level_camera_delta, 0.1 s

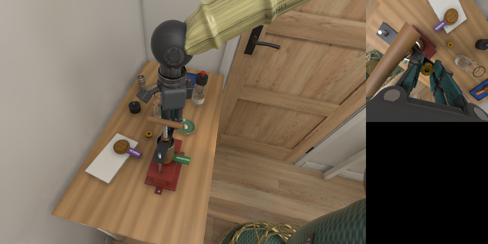R -7 414 336, 0 100 0, -21 0 98, 26. Camera 628, 5 78 62, 100 -7 0

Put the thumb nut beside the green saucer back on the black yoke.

R500500499500499500510
